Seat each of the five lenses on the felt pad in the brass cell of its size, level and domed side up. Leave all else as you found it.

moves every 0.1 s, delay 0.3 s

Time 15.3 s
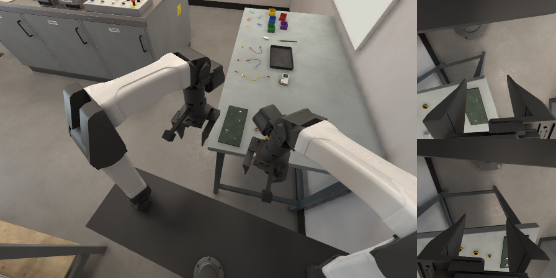C557 R546633299500600500407501536075 L489619326500600500407500537075

hold
R500494502502499499500
R501484505505499499500
R503475517509498497500
R506471532513496496500
R507476546516495495500
R505486553517494494500
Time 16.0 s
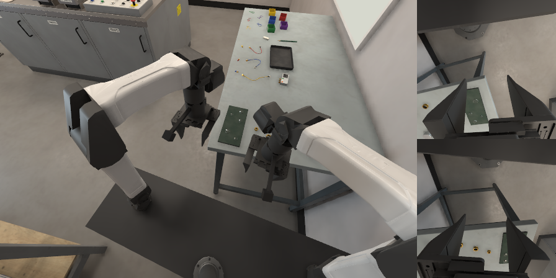C557 R547630301501600504406500535075 L489619326500600500407500537075

R505495558518494494500
R506500559518494494500
R508502559517495494500
R508504557516495495500
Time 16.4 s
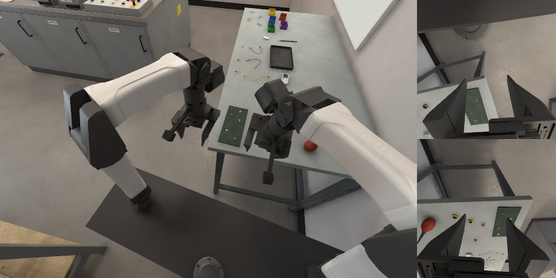C557 R548622318507597524404499529075 L489619326500600500407500537075

R507502549514496496500
R506500536510497497500
R505498522506499498500
R502499510
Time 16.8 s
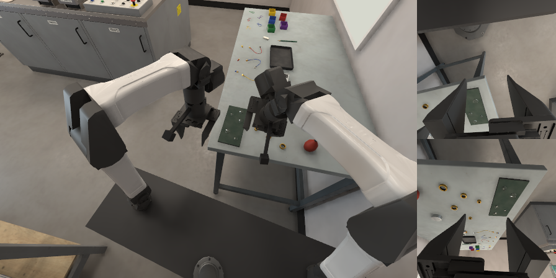C557 R550623339510589545403500523075 L489619326500600500407500537075

R501500504501500499500
R501500502
R501500501501500499460
R499504506501498500460
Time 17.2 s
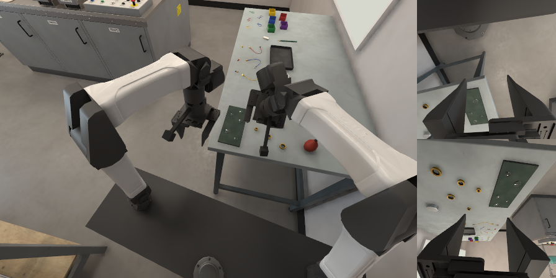C557 R552623346511585551402500522075 L489619326500600500407500537075

R498511513501495500464
R494519522501491500500
R492527530501488500500
R491532535502485500500
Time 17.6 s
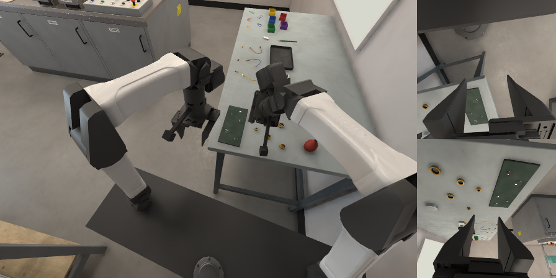C557 R552623348511585552402500520035 L489619326500600500407500537075

R492533538503484499500
R491532539503484499500
R490532540503485499500
R489532539503485500500
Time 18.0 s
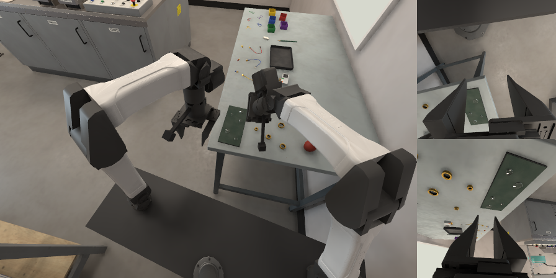C557 R549632357504584554400500507029 L489619326500600500407500537075

R491531535503486500500
R493526530502488500500
R496519524502491500500
R498510516502495500500
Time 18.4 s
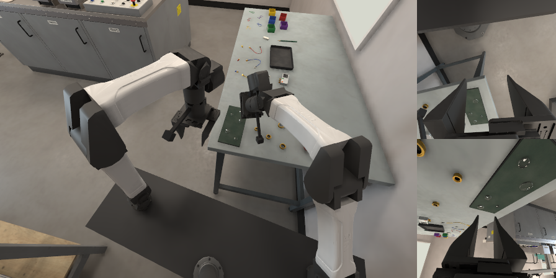C557 R545646372493583556401501485029 L489619326500600500407500537075

hold
hold
hold
R497505498500499500500
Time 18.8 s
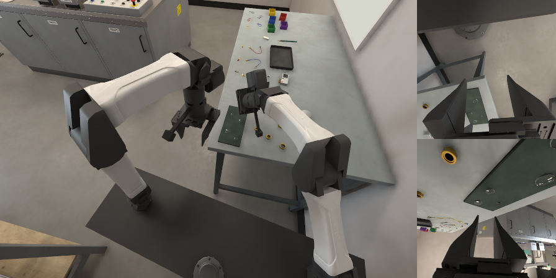C557 R544653380488582555403502476029 L489619326500600500407500537075

R494513494498498500500
R497520492496499499500
R499515493
hold
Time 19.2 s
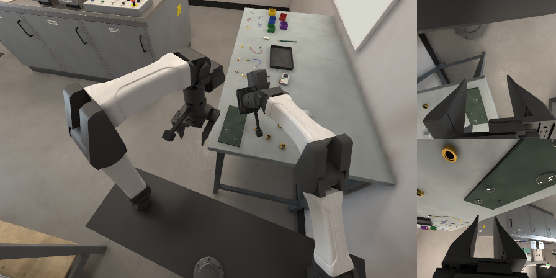C557 R543654379488582555403502475029 L489619326500600500407500537075

hold
hold
hold
hold
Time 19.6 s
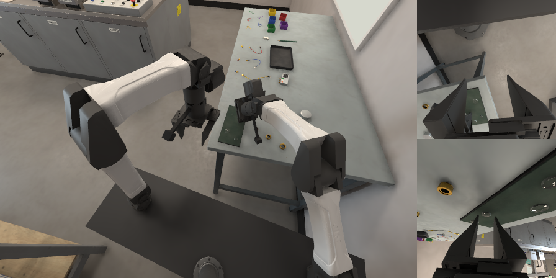C557 R543658378488584553403502474029 L489619326500600500407500537075

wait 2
R501499500
R502495502500501500500
R500490507504500501500
R498488511507500502500
R498495511507500502500
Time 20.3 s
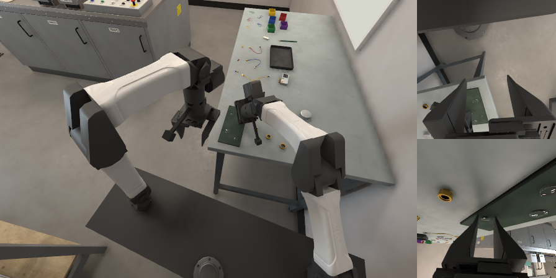C557 R543658377488584552403502474029 L489619326500600500407500537075

R498499510506500502500
hold
R499501502
hold
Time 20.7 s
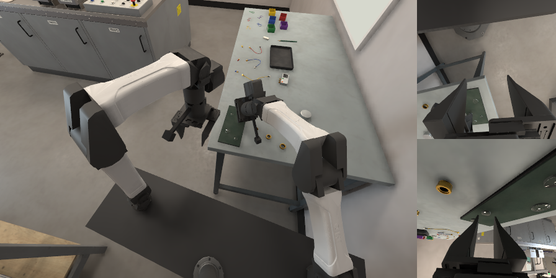C557 R543655381487581558403502475029 L489619326500600500407500537075

hold
hold
hold
hold
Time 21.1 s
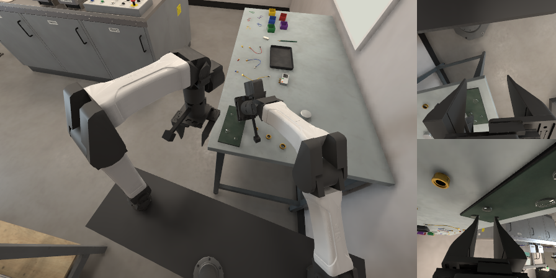C557 R542655382486579560403502475029 L489619326500600500407500537075

R500500500
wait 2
R502504499501499501500
R504507498
R504510497
R503509498499500500500
R502511498
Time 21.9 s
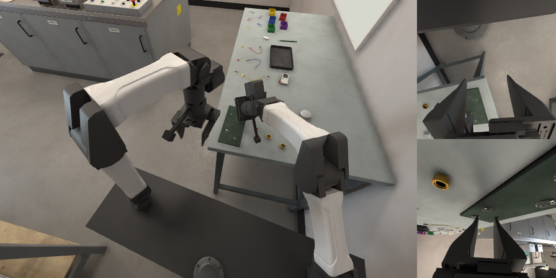C557 R542655382485578561403501475029 L489619326500600500407500537075

R501509499
hold
hold
R501505500
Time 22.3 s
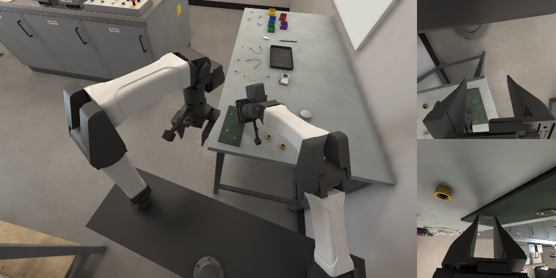C557 R543658381485578560403501475029 L489619326500600500407500537075

hold
hold
R501504500
R501506500
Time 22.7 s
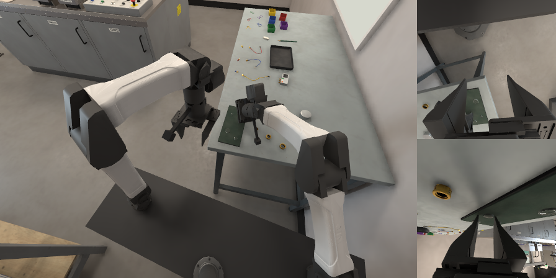C557 R543659382485578561403501475029 L489619326500600500407500537075

hold
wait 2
R501506499499500500497
hold
R501506499499500500497
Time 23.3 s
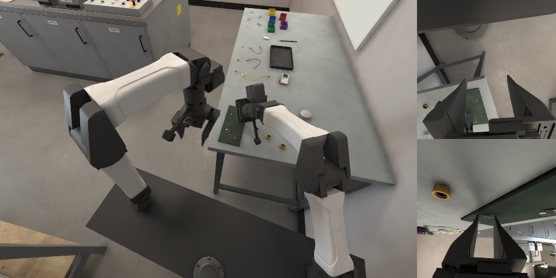C557 R543659382485578561403501475029 L489619326500600500407500537075

R500506499498500499497
R500506498498500500497
R501505498499500500497
R500506497498499500497
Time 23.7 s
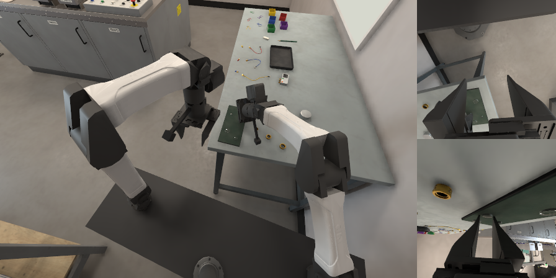C557 R544659382485578561403501475023 L489619326500600500407500537075

R501506497498500500497
R500505497498500500497
hold
hold
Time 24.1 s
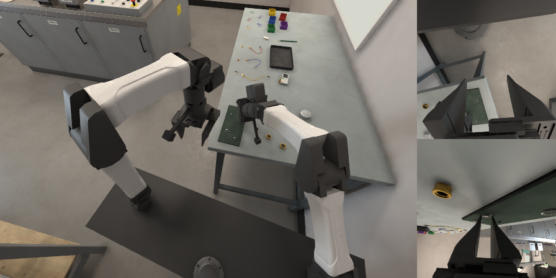C557 R544659383485578561403501475018 L489619326500600500407500537075

R504497497499500500496
R509490496500501500500
R516485488498502499500
R521484479495504499500
R528489472493505499500
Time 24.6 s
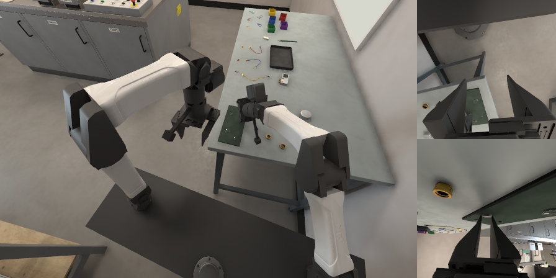C557 R544658383485577562403501475017 L489619326500600500407500537075

R533495469493506499500
R537500465492506499500
R537501463491506499500
R535501463491506499500
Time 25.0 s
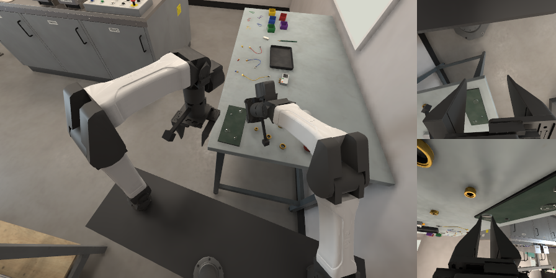C557 R553653376489580559402501480017 L489619326500600500407500537075

R531500467493506499500
R523499475495504499500
R515498483496503499500
R510498491
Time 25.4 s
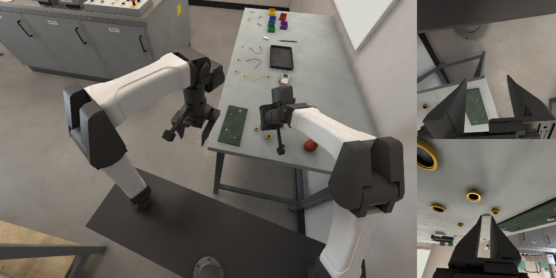C557 R566653363495585552401501488017 L489619326500600500407500537075

R508500494498501500500
hold
hold
hold
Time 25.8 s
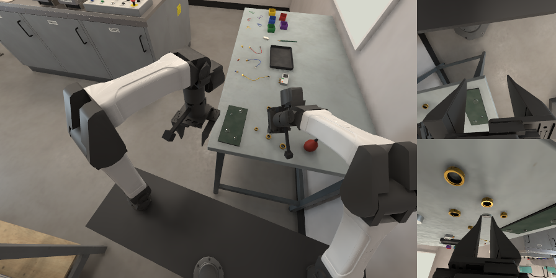C557 R572652358497587549400502491017 L489619326500600500407500537075

R499507497
R497513496499499500500
R498511497
R499505499
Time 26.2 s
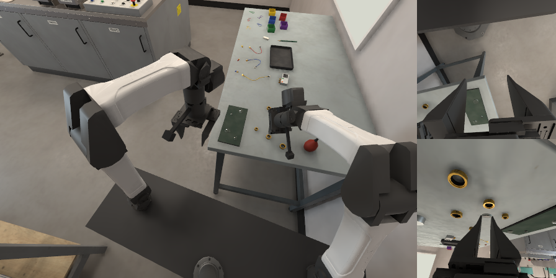C557 R573653357497588548400502492017 L489619326500600500407500537075

hold
hold
R499500501500499500500
R498500501500498500500
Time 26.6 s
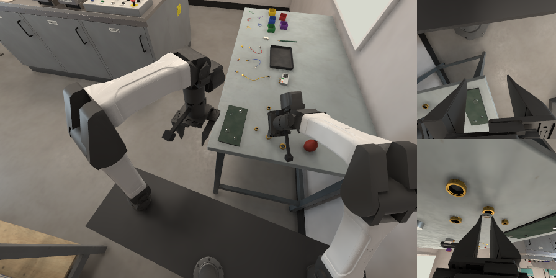C557 R572656356497588547400502491017 L489619326500600500407500537075

hold
hold
hold
R499503500500502502500
R499505501500504503500
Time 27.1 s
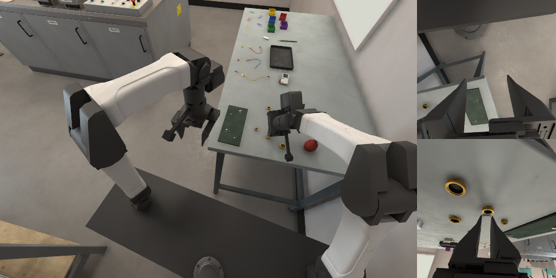C557 R572656356497588548401502490017 L489619326500600500407500537075

R498507502
R499507503500502501500
R500505504
R499502504
R499502503499500500500
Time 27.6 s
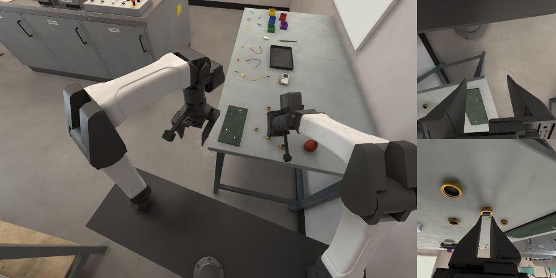C557 R572657357496588548400500493017 L489619326500600500407500537075

hold
hold
hold
hold
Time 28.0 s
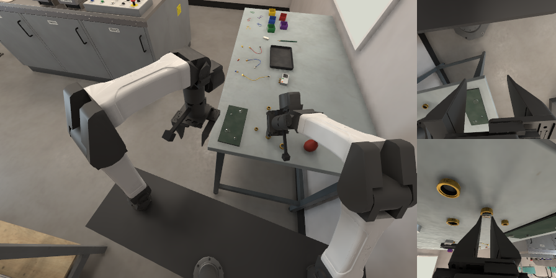C557 R572658358497588548400500494017 L489619326500600500407500537075

R500502498499500500510
R500501498
hold
R500501498
hold
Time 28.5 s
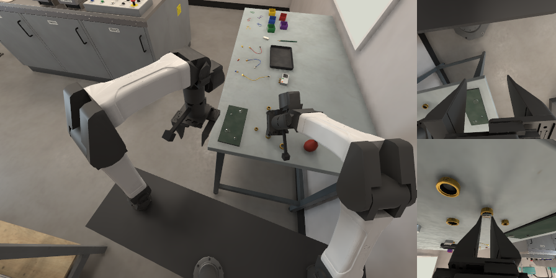C557 R572658358497588548400500494017 L489619326500600500407500537075

hold
hold
hold
hold
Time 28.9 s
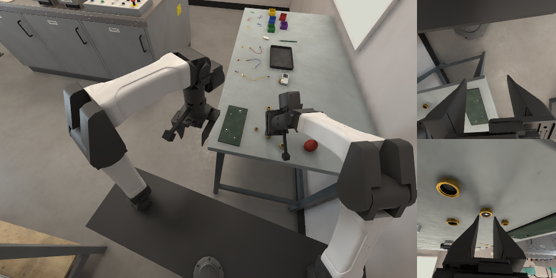C557 R572658358497588548400500494027 L489619326500600500407500537075

R498495500500500500500
R493489502501499500507
R481488504502496500500
R466490506502493500500
R454494508503490500500
R447498510504489500500
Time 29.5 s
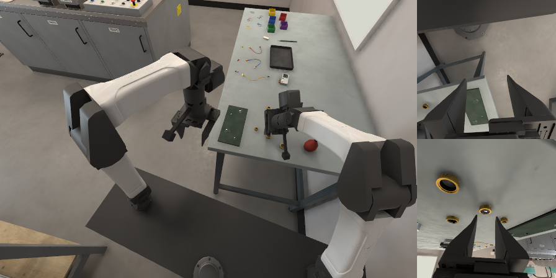C557 R571656359496588548400500493034 L489619326500600500407500537075

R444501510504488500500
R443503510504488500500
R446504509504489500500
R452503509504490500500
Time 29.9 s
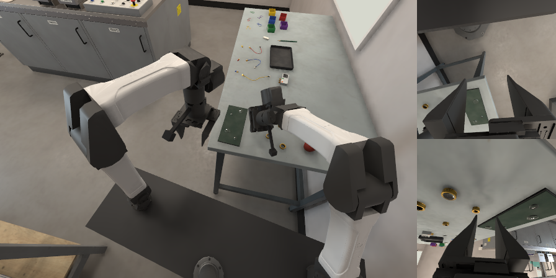C557 R555654362490586551402500481034 L489619326500600500407500537075

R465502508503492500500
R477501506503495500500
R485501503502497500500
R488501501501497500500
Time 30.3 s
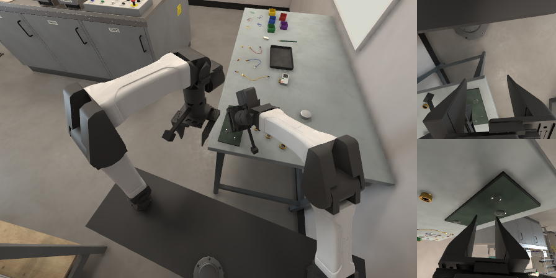C557 R533655365481583553406501466034 L489619326500600500407500537075

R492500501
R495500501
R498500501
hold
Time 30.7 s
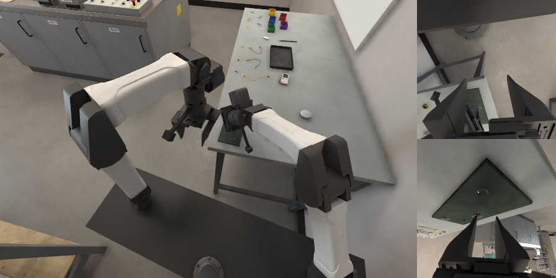C557 R528655366479582553407501462034 L489619326500600500407500537075

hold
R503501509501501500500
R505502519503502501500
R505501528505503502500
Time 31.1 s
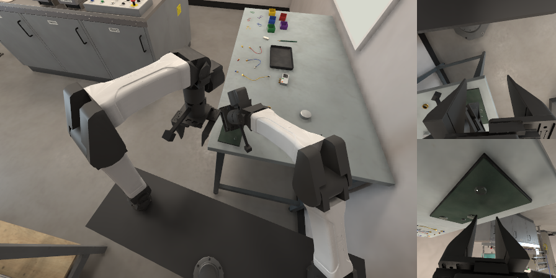C557 R527655367479582554408501462034 L489619326500600500407500537075

R506501533507503502500
R506500530506502502500
R505498522505502502500
R504498515
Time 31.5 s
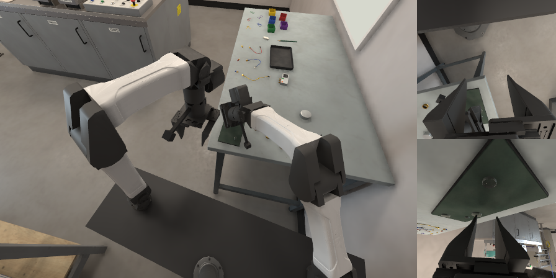C557 R528656374479580557407501464034 L489619326500600500407500537075

R503498510503501501500
hold
R501501503
hold
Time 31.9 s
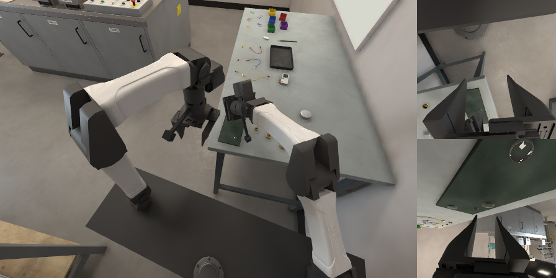C557 R530655381479576561406501467034 L489619326500600500407500537075

hold
hold
hold
R497506501500499500500
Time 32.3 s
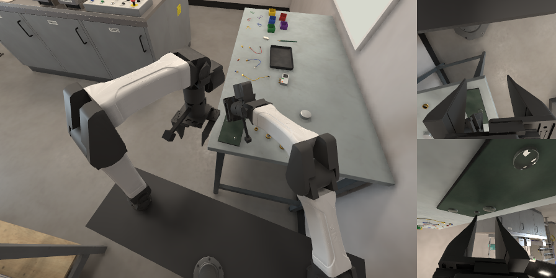C557 R531655382479575563406501467034 L489619326500600500407500537075

R494510501500498500500
R496512501
R498510501
hold
hold
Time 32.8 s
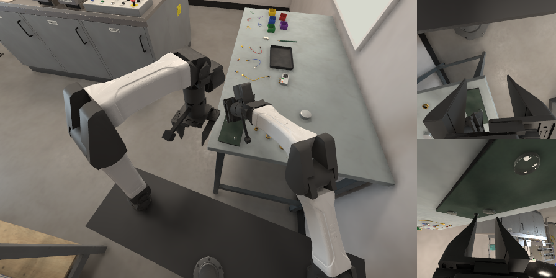C557 R530656382479575562406501467034 L489619326500600500407500537075

hold
R499504499499499500497
hold
R500503499500500500497
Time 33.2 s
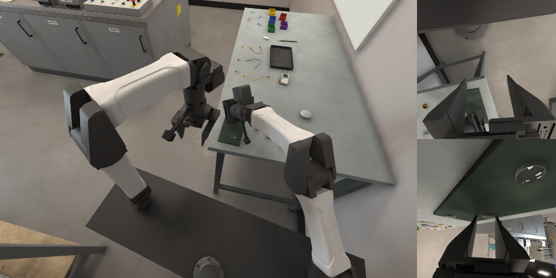C557 R529658382479575563406501466034 L489619326500600500407500537075

hold
R500504497498500500497
hold
R500503497498500499497
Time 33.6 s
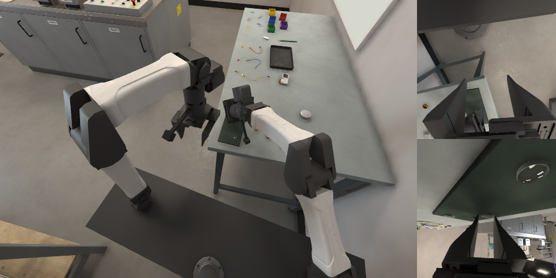C557 R529658383478574564406501466028 L489619326500600500407500537075

R501503497
R501503497499500500497
hold
hold
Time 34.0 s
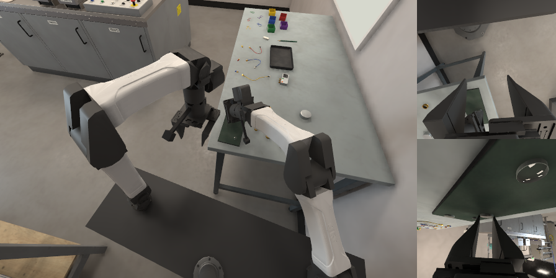C557 R529658383478574563406501466024 L489619326500600500407500537075

hold
R506495499499501500496
R513487500499502500500
R524484496499504500500
R537485493498507500500
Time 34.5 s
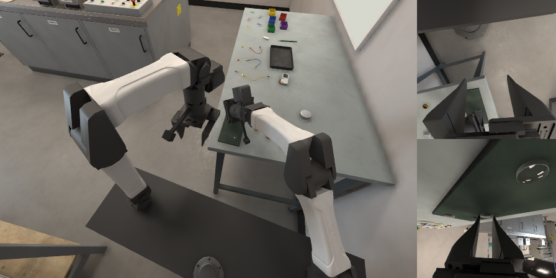C557 R529658383478574564406501466023 L489619326500600500407500537075

R548493489496509499500
R557499488495510499500
R561502486494511499500
R563502486494512499500
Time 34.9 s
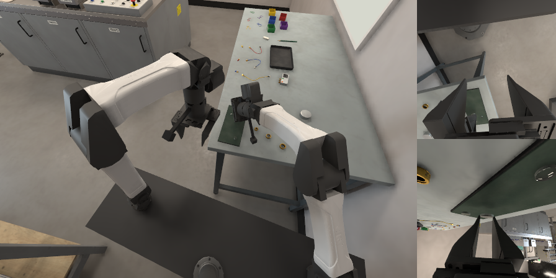C557 R540653382482575564404501472023 L489619326500600500407500537075

R563500488494512499500
R562499491495511500500
R560500492496510500500
R555500492497509500500
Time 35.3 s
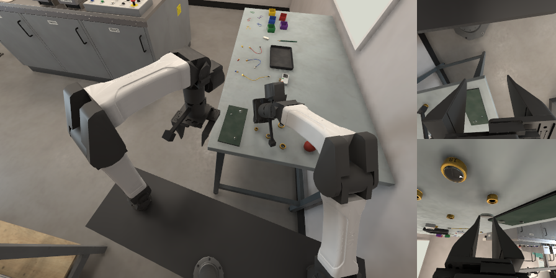C557 R562654377493579561401501487023 L489619326500600500407500537075

R542502492497507500500
R529500494498505500500
R514499496
R506499498499501500500
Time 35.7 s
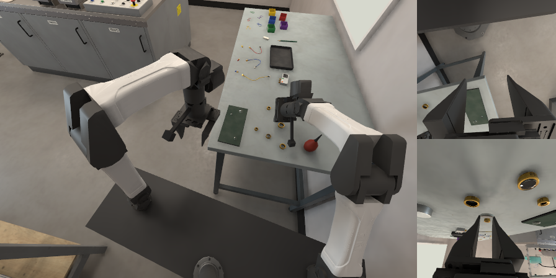C557 R584654375501582557400501500023 L489619326500600500407500537075

R501500499
hold
R500501500
R500507499500501500500
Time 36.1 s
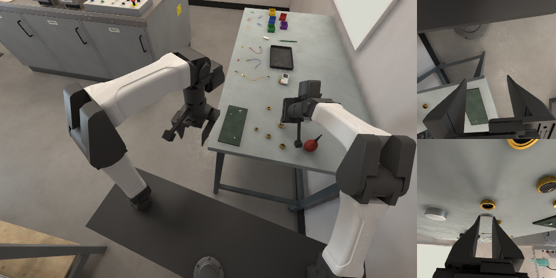C557 R589654373503583556400501503023 L489619326500600500407500537075

R500514499500501501500
R501515500500501501500
R500510503
R500506504500501500500
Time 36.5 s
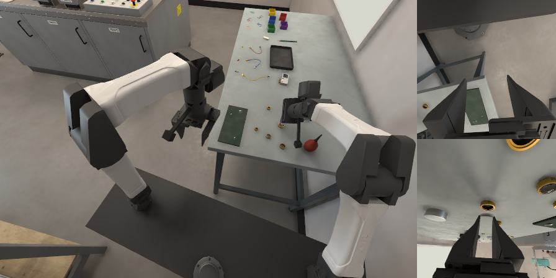C557 R589655373503583556400501504023 L489619326500600500407500537075

R500504504
hold
hold
hold
